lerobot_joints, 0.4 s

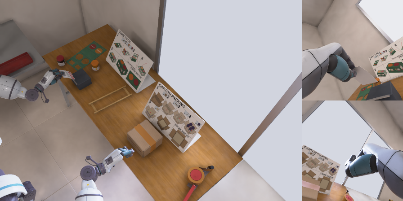R joints 70 73 -55 135 -19 -69 90, 715 -335 310, 81 -17 -57, 56 -11 82, 0, tips 50 78 108, 26 70 157, 7 60 114. L joints 95 82 -100 122 -42 -68 121, 715 473 211, 84 24 -48, -46 -13 -88, 0, tips 22 -49 152, 27 -63 155, 9 -56 79. Torso joints 434. Base. Camera 369 -836 1828, 37 39 -84, 78 -63 5
{"right_j1.pos": 69.8, "right_j2.pos": 72.9, "right_j3.pos": -55.1, "right_j4.pos": 134.8, "right_j5.pos": -19.3, "right_j6.pos": -69.2, "right_j7.pos": 90.0, "right_grip.pos": 0, "right_thumb_x.pos": 49.7, "right_thumb_y.pos": 77.7, "right_thumb_z.pos": 107.8, "right_index_x.pos": 25.6, "right_index_y.pos": 69.9, "right_index_z.pos": 156.5, "right_middle_x.pos": 7.0, "right_middle_y.pos": 60.5, "right_middle_z.pos": 114.0, "left_j1.pos": 95.4, "left_j2.pos": 82.0, "left_j3.pos": -99.8, "left_j4.pos": 122.1, "left_j5.pos": -41.9, "left_j6.pos": -68.1, "left_j7.pos": 120.8, "left_grip.pos": 0, "left_thumb_x.pos": 22.3, "left_thumb_y.pos": -48.7, "left_thumb_z.pos": 152.1, "left_index_x.pos": 27.1, "left_index_y.pos": -63.4, "left_index_z.pos": 154.9, "left_middle_x.pos": 8.8, "left_middle_y.pos": -56.1, "left_middle_z.pos": 78.8, "t1.pos": 434.1, "forward.pos": 0.0, "left.pos": 0.0, "turn_left.pos": 0.0}

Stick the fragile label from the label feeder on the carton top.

{"right_j1.pos": 70.2, "right_j2.pos": 73.2, "right_j3.pos": -54.9, "right_j4.pos": 134.5, "right_j5.pos": -17.8, "right_j6.pos": -67.9, "right_j7.pos": 89.6, "right_grip.pos": 0, "right_thumb_x.pos": 32.3, "right_thumb_y.pos": 55.8, "right_thumb_z.pos": 102.0, "right_index_x.pos": 25.8, "right_index_y.pos": 59.7, "right_index_z.pos": 152.4, "right_middle_x.pos": 8.0, "right_middle_y.pos": 54.4, "right_middle_z.pos": 93.3, "left_j1.pos": 95.6, "left_j2.pos": 81.9, "left_j3.pos": -99.6, "left_j4.pos": 122.3, "left_j5.pos": -41.9, "left_j6.pos": -67.4, "left_j7.pos": 120.6, "left_grip.pos": 0, "left_thumb_x.pos": 24.1, "left_thumb_y.pos": -57.8, "left_thumb_z.pos": 148.2, "left_index_x.pos": 28.0, "left_index_y.pos": -53.1, "left_index_z.pos": 150.8, "left_middle_x.pos": 8.8, "left_middle_y.pos": -56.2, "left_middle_z.pos": 78.8, "t1.pos": 434.1, "forward.pos": 0.0, "left.pos": 0.0, "turn_left.pos": 0.0}
